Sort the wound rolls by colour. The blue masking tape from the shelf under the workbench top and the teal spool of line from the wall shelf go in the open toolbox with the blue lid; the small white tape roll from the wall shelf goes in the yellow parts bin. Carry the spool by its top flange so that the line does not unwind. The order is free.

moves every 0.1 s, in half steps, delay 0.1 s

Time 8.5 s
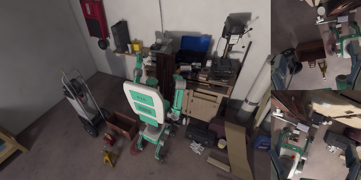C540 R583814600510597523591500459116e570726510 L473763677500600500584500446116e465732595

hold
hold
R502496497
hold
R500496496
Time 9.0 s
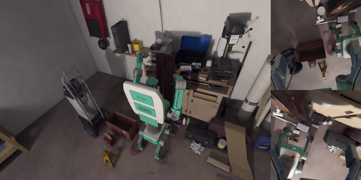C540 R584814600510597523591500459116e570726510 L473763677500600500584500446116e465732595

hold
hold
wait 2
R495504501501498503500
R485512505502496508500
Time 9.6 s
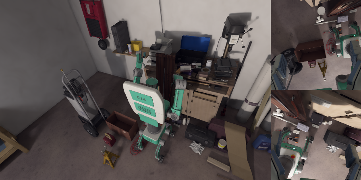C540 R583814600510597523591501459116e570726510 L473763677500600500584500446116e465732595

R472524509504492514500
R460532514505488519500e549516519
R447538515506486525500e565524524
R436542518510484531500e577532527
